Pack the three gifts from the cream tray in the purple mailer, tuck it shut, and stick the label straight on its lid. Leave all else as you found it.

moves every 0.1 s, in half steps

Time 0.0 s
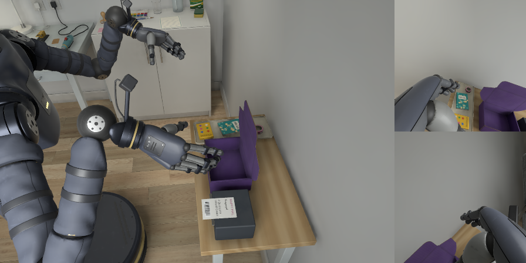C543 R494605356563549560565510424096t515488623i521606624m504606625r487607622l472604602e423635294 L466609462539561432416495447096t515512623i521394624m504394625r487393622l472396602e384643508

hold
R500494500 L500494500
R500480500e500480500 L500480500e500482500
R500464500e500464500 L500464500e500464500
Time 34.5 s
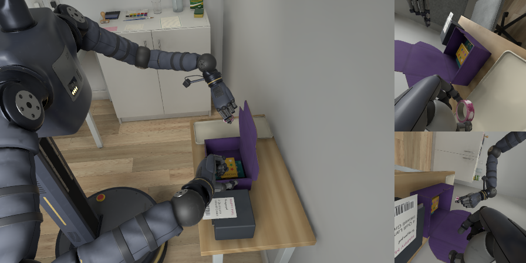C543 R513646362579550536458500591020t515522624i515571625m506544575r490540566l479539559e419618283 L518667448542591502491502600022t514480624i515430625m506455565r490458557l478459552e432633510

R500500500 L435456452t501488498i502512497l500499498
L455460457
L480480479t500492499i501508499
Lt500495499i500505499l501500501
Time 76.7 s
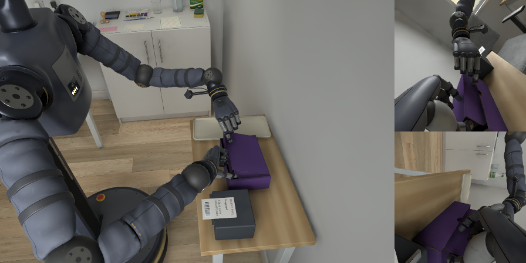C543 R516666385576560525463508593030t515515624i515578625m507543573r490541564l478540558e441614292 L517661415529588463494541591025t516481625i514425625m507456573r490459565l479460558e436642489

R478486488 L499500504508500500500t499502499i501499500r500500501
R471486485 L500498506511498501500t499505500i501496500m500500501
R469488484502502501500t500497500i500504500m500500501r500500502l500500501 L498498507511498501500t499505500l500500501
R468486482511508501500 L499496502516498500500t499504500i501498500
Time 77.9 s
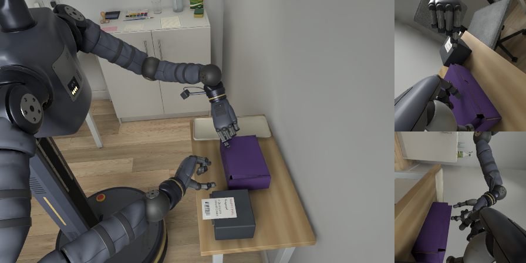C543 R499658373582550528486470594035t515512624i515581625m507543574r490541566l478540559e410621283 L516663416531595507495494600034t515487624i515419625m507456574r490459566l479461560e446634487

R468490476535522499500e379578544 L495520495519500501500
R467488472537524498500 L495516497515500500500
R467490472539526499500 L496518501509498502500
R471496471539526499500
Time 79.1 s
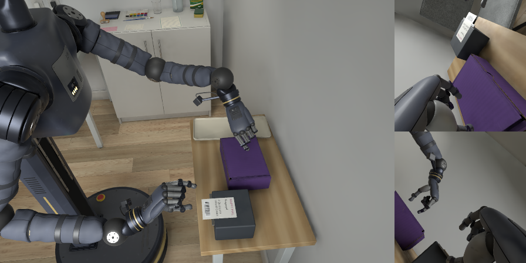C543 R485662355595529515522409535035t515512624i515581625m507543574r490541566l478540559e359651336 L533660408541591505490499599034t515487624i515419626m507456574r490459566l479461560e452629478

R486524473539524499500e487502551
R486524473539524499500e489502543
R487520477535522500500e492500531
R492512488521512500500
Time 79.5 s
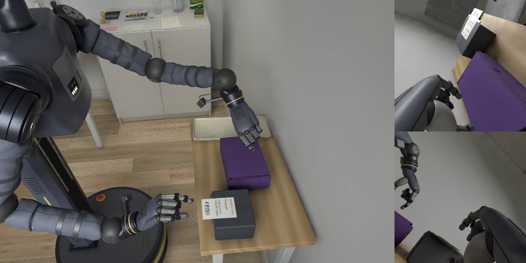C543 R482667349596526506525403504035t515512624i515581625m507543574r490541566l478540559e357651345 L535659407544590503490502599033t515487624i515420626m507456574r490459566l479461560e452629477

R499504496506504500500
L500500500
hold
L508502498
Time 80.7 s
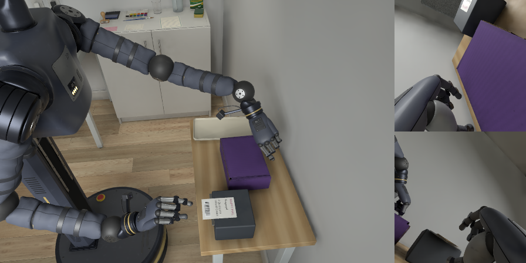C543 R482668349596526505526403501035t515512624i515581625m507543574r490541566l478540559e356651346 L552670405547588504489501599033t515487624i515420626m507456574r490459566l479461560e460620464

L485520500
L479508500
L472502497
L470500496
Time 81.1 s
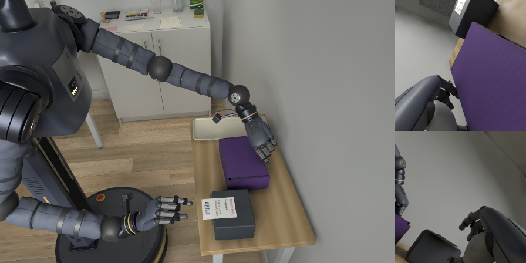C543 R482667349596526505526403501035t515512624i515581625m507543574r490541566l478540559e356651346 L548673405547588504489502599033t515487624i515420626m507456574r490459566l479461560e458623468

L468500497
L468500497i500500499
L468500497
L470500496
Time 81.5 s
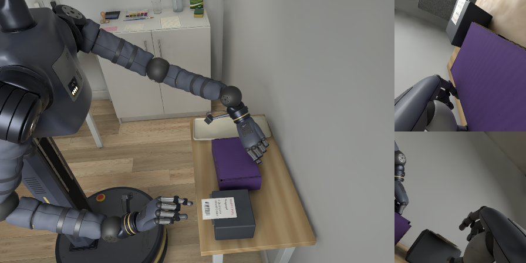C543 R482668349596526505526403501035t515512624i515581625m507543574r490541566l478540559e356651346 L541673404547588504489502599033t515487624i515420625m507456574r490459566l479461560e454627473

L472498497
L479494500
L492484500
L499472498
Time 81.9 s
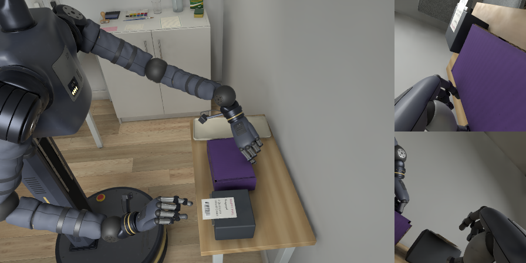C543 R482667349596526505526403501035t515512624i515581625m507543574r490541566l478540559e356651346 L537671404547588504489502599033t515487624i515420625m507456574r490459566l479461560e453629476

L491462498
L474460497
L455466496499500502500
L440474494499500504500
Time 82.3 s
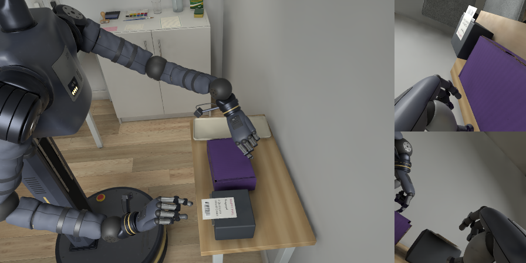C543 R482668349596526505526403501035t515512624i515581625m507543574r490541566l478540559e356651346 L532664403547588503489502599033t515487624i515420625m507456574r490459566l479461560e452629480

L429482493500500506500
L425490492500500508500
L425492492500500508500
L433494492500500508500
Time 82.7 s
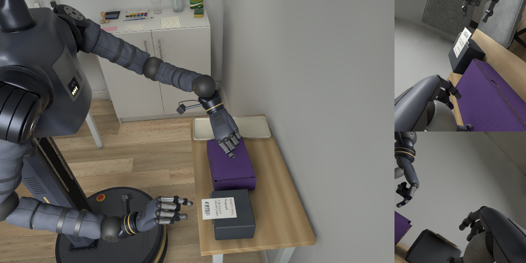C543 R482668349596526505526403501035t515512624i515581625m507543574r490541566l478540559e357651346 L516661402543590503489502599033t515487624i515420625m507456574r490459566l479461560e448632485

L461496494
hold
hold
hold
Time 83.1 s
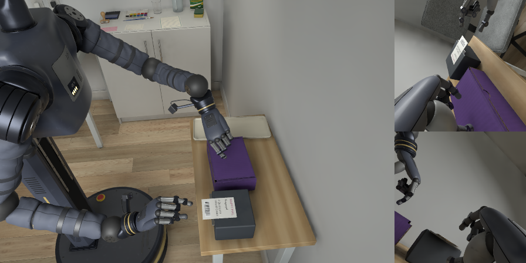C543 R482668349596526505526403501035t515512624i515581625m507543574r490541566l478540559e356651346 L511660401541591503489501599033t515487624i515420625m507456574r490459566l479461560e446634486

L487510491502500506500
L473520485503498512500
L473522485504498513500
L483520490503498510500
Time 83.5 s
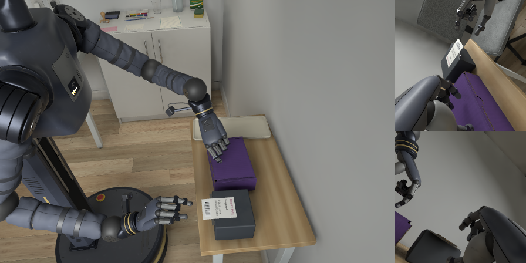C543 R482668349596526505526403501035t515512624i515581625m507543574r490541566l478540559e356651346 L507664399535594505488499599033t515487624i515420625m507456574r490459566l479461560e446635484

L490520494500500508500
L494518500500500506500
Li500500501
hold
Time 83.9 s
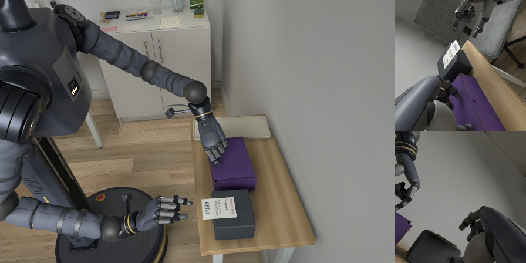C543 R482667349597526505526403501035t515512624i515581625m507543574r490541566l478540559e356651346 L505666398531595505487499599033t514486624i514420625m507456574r490459566l479461560e446635483

L498510501
Li502499501
R502494501499498502500t500497500i500503500 L499508502t501504500i503495501
R515466510497490518500 L499494504500500500500t501505500i503494500
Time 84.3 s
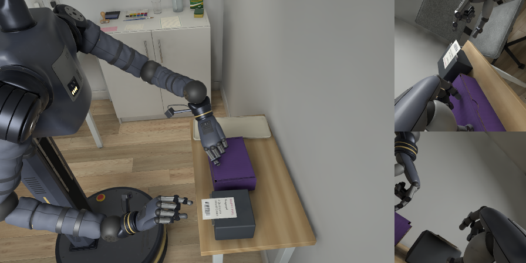C543 R482666349596528506528404502037t515511624i515583625m507543574r490541566l478540559e356651346 L505665398531595505487499599035t515488624i514419626m507456574r490459566l479461560e446635483

R526436520495482533500 L498480509496496499500t500504500i503493500
R530428527492476538500 L500474516488490493500i501496500
R532438533489472534500 L502478529480486489500i499500500
R538462539483470528500 L500488537473484485500
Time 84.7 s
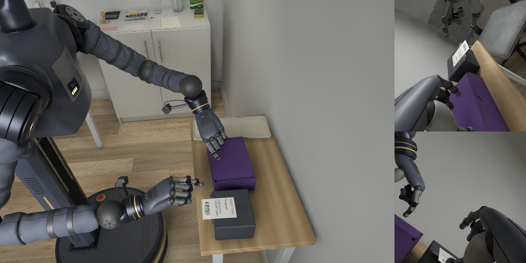C543 R489654356583552520549414516039t515510624i515584625m507543574r490541566l478540559e358647326 L506661402537593497480511597041t515491624i516414626m507456574r490459566l479461560e442637488

R543482542477466523500 L501494541468480484500i499502500
R543494544474466520500 L501498541468478482500
R544496546474464520500 L501498541468478482500
R544498546472464520500 L501498541468480482500
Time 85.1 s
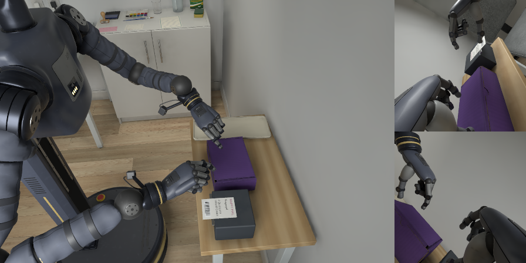C543 R497653366568568528553428544039t515510624i515584625m507543574r490541566l478540559e383640299 L506660410550585483469536588040t515491624i515416626m507456574r490459566l479461560e427644498

R545500543472464518500 L501498541468480482500
R544504540476470517500 L500504535473482485500
R543508534481474514500e624430469 L500512531478486488500
R540520526486480510500e594458495 L500520523485490492500
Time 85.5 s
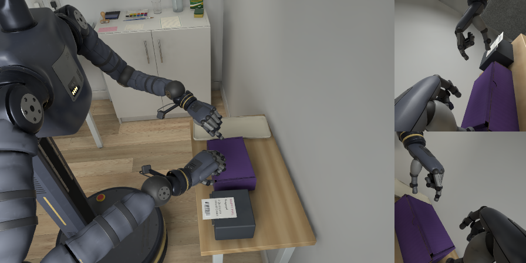C543 R506655374554579528549443566039t515510624i515584625m507543574r490541566l478540559e413623285 L507661417561575474464555575040t515491624i515416626m507456574r490459566l479461560e413649501

R543532521491488507500 L500530515
R538538518 L499532504498498499500
R530540512 L499530498
R519540507 L499520496
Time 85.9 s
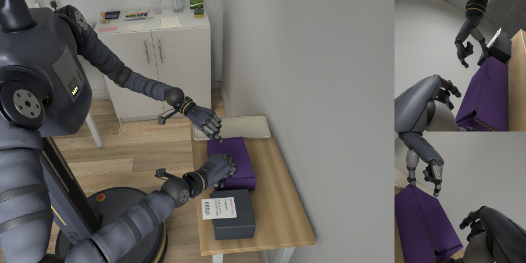C543 R513664376551581528548446569039t515510624i515584625m507543574r490541566l478540559e424623288 L507667418562574473463557573040t515491624i515416626m507456574r490459566l479461560e410650502

R512536505
R505526505 L501502496
R502512506 L500504494
R500504506 L500504494
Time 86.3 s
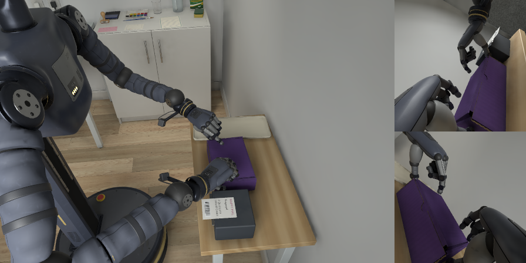C543 R515668377551581528548446569039t515510624i515584625m507543574r490541566l478540559e425626291 L507668417562574473463557573040t515491624i515416626m507456574r490459566l479461560e410651501

R498500507 L500502494
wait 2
Lt501499500
hold
Lt501498500
R501500502 L499500498
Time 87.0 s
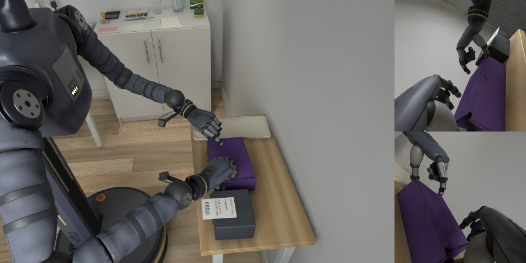C543 R514668378551581528548446569039t515509624i515584625m507543574r490541566l478540559e424627291 L507668417562574473463557573040t514491624i515416626m507456574r490459566l479461560e410651500

R501500504 L501498496
R501496504501500504500 L503496495501500502500
R505494503500500508500 L506492498500500506500t502498500
R511488503499500513500 L511486501497500513500t502497500
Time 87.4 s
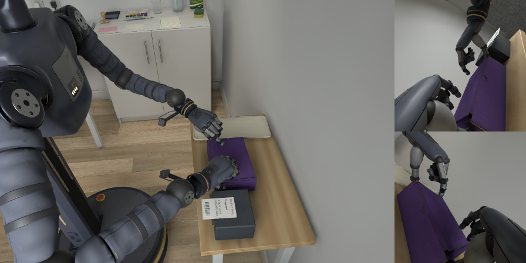C543 R515668379548583528550448569041t514507624i515584625m507543574r490541566l478540559e426626291 L508667416559576473461556573041t515492624i515416626m507456574r490459566l479461560e411651500

R518484503497500519500t502502500 L517480501497500519500
R522478504497500526500t502503500 L523476502497500526500t502496500
R528476503496500530500t503503500 L528474503496500530500
R530478502497500534500t503504500 L532474503495500533500t502495500
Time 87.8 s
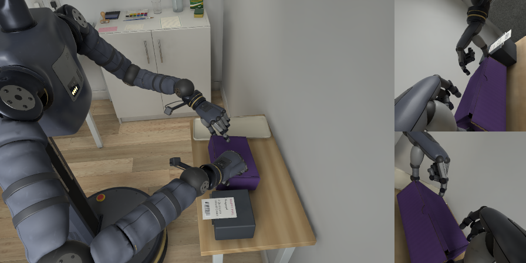C543 R519664379531591526559460570041t514507624i515584625m507543574r490541566l478540559e438615290 L512663417543585471451549572041t515492624i515416626m507456574r490459566l479461560e420647500

R532478503497500534500 L532474503495500535500
R533480505497500532500 L534476503497500534500
R533482505497500532500t503504500 L534478503497500532500t502495500
R533484505497500532500 L534482503496500530500
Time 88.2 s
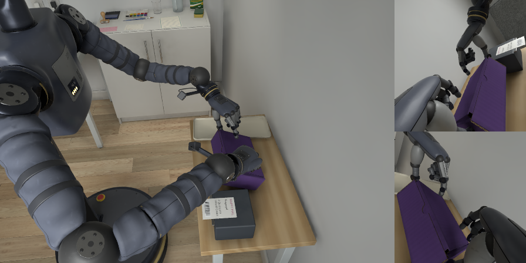C543 R526660380508597523566477571040t514508624i515584625m507543574r490541566l478540559e449607295 L519658417521593469440538571040t515491624i515416626m507456574r490459566l479461560e432641498

R531486506498500530500 L532484503498500530500
R528490505497500528500t503504501 L530488502497500528500
R526492505499502525500 L528490503496500524500
R524494506498502521500 L525492501498500521500
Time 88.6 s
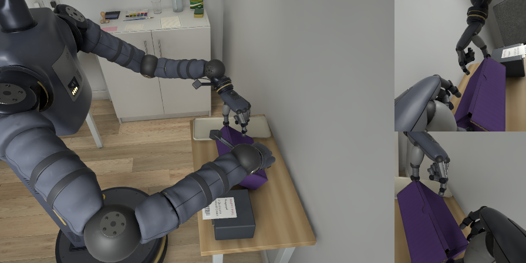C543 R531658380489597522569492572040t514509625i515584625m507543574r490541566l478540559e457606303 L524656418503594467434527571040t515491624i515416626m507456574r490459566l479461560e442634494

R520496505497500519500 L523494502499500519500t502495501
R516498504499500517500t504504500 L519496501498498515500
R513498503499502513500 L515498500499498511500
R507500502 Lt502494500
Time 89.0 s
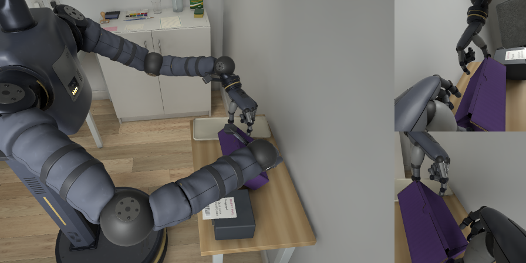C543 R534657381479596520570501572039t514509625i515584625m507543574r490541566l478540559e462605309 L528655419493594466432520570040t514491625i515416626m507456574r490459566l479461560e447630491

L501498498499500502500
R499500502
Rt504504499
Lt504495499
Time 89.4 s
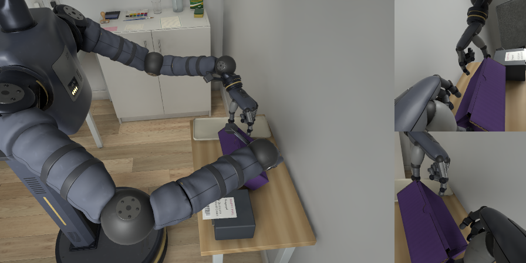C543 R534657381479596520570501572040t514509624i515584625m507543574r490541566l478540559e463605309 L527655418492593465432520570040t514491625i515416626m507456574r490459566l479461560e448630490

hold
Rt505505500
hold
hold
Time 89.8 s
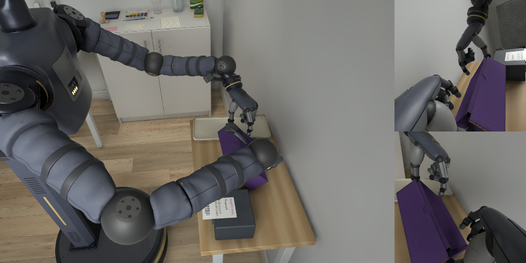C543 R534657381479596520570501572040t515509624i515584625m507543574r490541566l478540559e463605309 L528655418492593465432520570040t515491624i515416626m507456574r490459566l479461560e448630490

R507502502500502506500e512492513 L508502500499498504500t504494500
R516500504498502515500 L517500501499498513500
R522500506499502519500 L523500502499500517500
R521502507499500519500t504505501 L525500501499500517500
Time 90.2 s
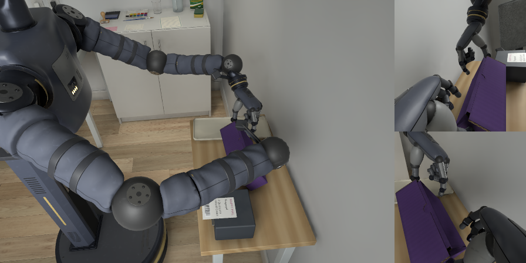C543 R537657381469593519569508572039t515509624i515584625m507543574r490541566l478540559e466603315 L531655419483592465430514570040t515491624i515416626m507456574r490459566l479461560e452627487

R514502504499500513500 L516500500499500511500
hold
R492502500498502494500 L491500498500498494500
R482502501500502485500 L481502497502498485500t503493501
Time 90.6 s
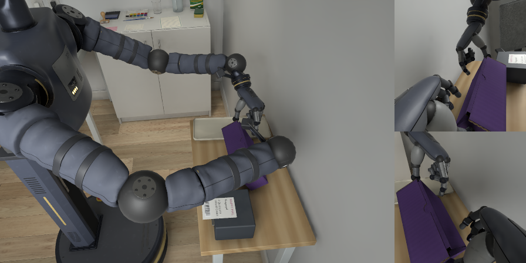C543 R537657381468593518569510572039t515509625i515584625m507543574r490541566l478540559e468603318 L531655419482592465430513570040t515491624i515416626m507456574r490459566l479461560e453625485

R473502499502502479500t504505500 L472504495502500479500
R468504498503502474500 L467506493503500474500
R464506498504502470500 L463508494504498470500
R462508498505502467500 L460512492503498466500
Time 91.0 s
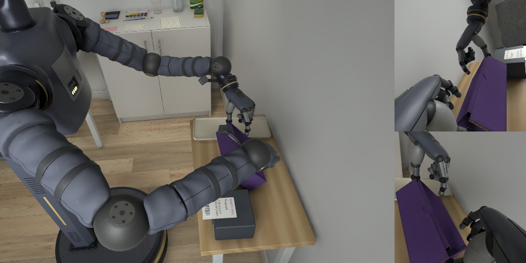C543 R531657380487597520569495572040t516509625i515584625m507543574r490541566l478540559e461604307 L525655419500594467433525570040t516491625i515416626m507456574r490459566l479461560e446631492

R462512498505502467500 L460516492503500466500t503493500
R462516498505500467500t502505499 L460518492503500466500
R462516498505500465500t503506499 L462520492503500466500
R462516498505500465500 L460520492503500466500
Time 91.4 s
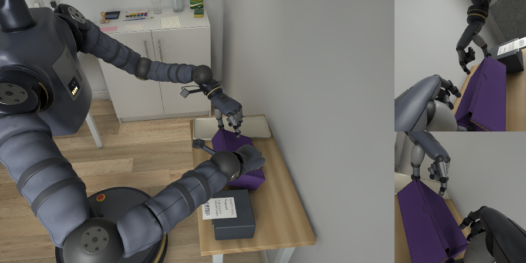C543 R525660379510597523566476571039t515510624i515584625m507543574r490541566l478540559e451606296 L518659418523592470441538571039t516490625i515416626m507456574r490459566l479461560e435639498

R463516500505500467500t503505500 L461520494503500466500
R463518502507500467500 L463522494502500464500
R465520501507500467500 L467524495503500466500
R469520500506500469500 L469524494502500468500t503494499
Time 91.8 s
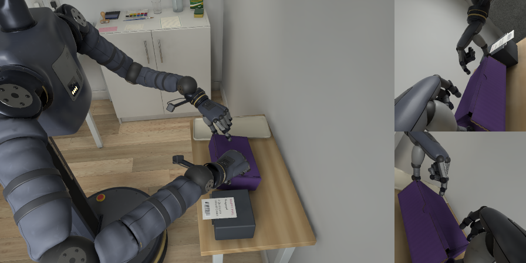C543 R519664379532591526558459571039t514510624i515584625m507543574r490541566l478540559e441611290 L512663417544585472451549572039t516490625i515416626m507456574r490459566l479461560e423645500

R473518501505500474500 L471522494503500472500t503495499
R478516502504500476500 L476520494501500475500
R480514503505500480500 L482518495500500479500
R484512502503500482500 L484516496501500483500
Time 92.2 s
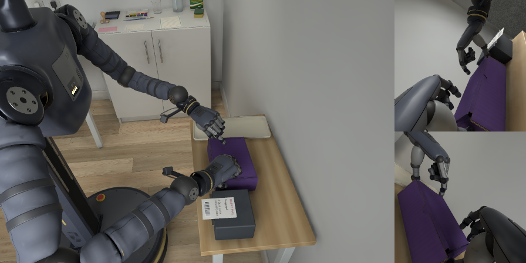C543 R516667379546584528551450570039t514510624i515584625m507543574r490541566l478540559e431621290 L508667417557578473460555573040t516491624i515416626m507456574r490459566l479461560e414649500

R488510501503500487500 L487512497501500487500
R490506501502502491500t504505501 L491508496501500489500
R494502502502502493500 L493504496
R495500504t504504501 Lt503495501
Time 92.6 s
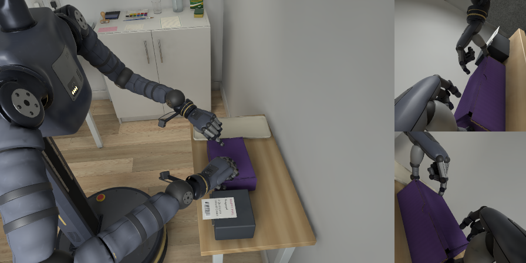C543 R515668378551581527548446569039t515510625i515584625m507543574r490541566l478540559e426626291 L507668416561575474463556574039t516491624i515416626m507456574r490459566l479461560e411651500

hold
Rt504504500
hold
R498500499 L499500502499502498500
R500498494 L501498510
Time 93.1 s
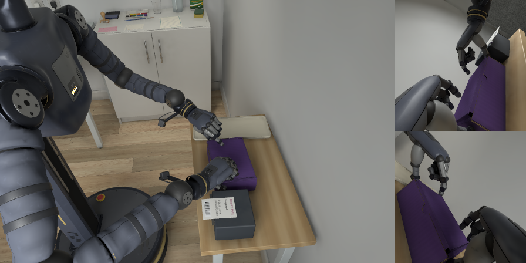C543 R515668378551581528548446569038t515510625i515584625m507543574r490541566l478540559e425626291 L507668417561575474463556574039t516490625i515416626m507456574r490459566l479461560e411650501

R493478491t504503500 L501480510
R485454492 L499456502
R467440486502502499500t501500499 L498450484507504502500t500498500
R451438480504504499500t499499500e455476467 L499460467514510506500t499500500
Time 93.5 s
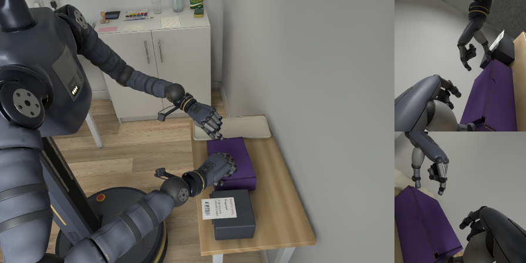C543 R511660376552581528548445568036t518513625i515584625m507543574r490541566l478540559e422622287 L507661417561575474464555575035t519486625i515416626m507456574r490459566l479461560e413649502

R449454475509512493500t497497500e431500478 L502478462522514511500t497504500
R457476473514518490500t497497500e407538501 L500498465526518511500
R458492470519524486500e381568527 L499508465530520512500
R458498462524530483500e356584557 L499510465533522516500
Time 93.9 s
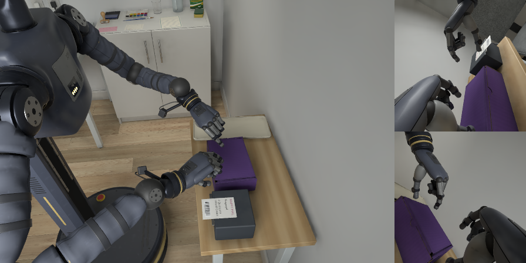C543 R502653370560575529552436557039t515510624i515584625m507543574r490541566l478540559e404628286 L507660409552584482470537588039t516490625i515416626m507456574r490459566l479461560e426644499

R457500456526534482500e341588586 L497508461536522517500
R456504452526536480500e342580611 L499510459536524517500
R456506452526536480500e354564630 L497512461533522516500
R455506457526536480500 L500514469527518513500
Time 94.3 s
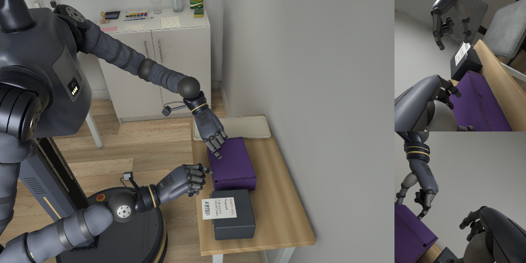C543 R493653360576560525553421530039t515509624i515584625m507543574r490541566l478540559e372643307 L506662401539592497483510598039t516490625i515416626m507456574r490459566l479461560e442636491

R458514460523536477500 L498516478518512514500
R463536465517532472500e424526658 L497520490508506512500
R468556467514528467500e459522651 L499518496500502508500
R472574473508524462500 L500512500499500504500
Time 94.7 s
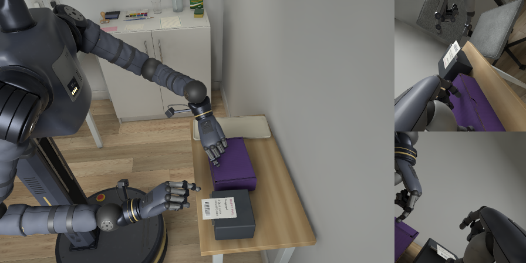C543 R485659352590541513540409507039t515509624i515584625m507543574r490541566l478540559e355649339 L505666398532595503488501599039t515490625i515416626m507456574r490459566l479461560e446634485

R477570477505520465500
R489540489503512481500 L500502500t500501499
hold
hold
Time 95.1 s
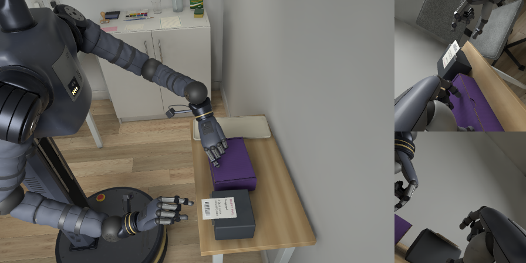C543 R482668348597526504526403501039t515509624i515584625m507543574r490541566l478540559e357652352 L505667398531595503488501599039t515491624i515416626m507456574r490459566l479461560e446634485

Lt500501500
R504500501t500507500i500493500e503500487 L500502500
R515500500t500512500i500488500e512504482 L499506498t500500501
R523500500t500512500i500488500e518510484 L499510496
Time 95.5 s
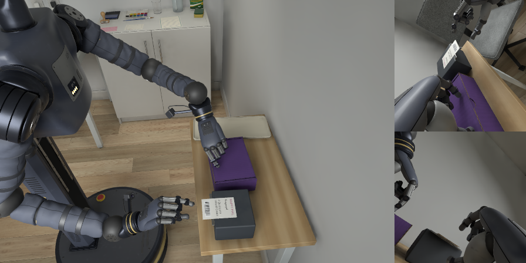C543 R484668348596526505526403501030t515515624i515578625m507543574r490541566l478540559e358652350 L505667398531595503488501599040t515491624i515416626m507456574r490459566l479461560e446634485

R528500503t500510500i500488500e522512488 L499508498500498500500t500499500
R528500503t500509500i500495500e522510490 L500502500
R525500501t500507500i500495500 L502492499t501501500i500499500
R525500501t500503500i500496500 L509480504499500502500t501496500i500505500m500500499l500500499
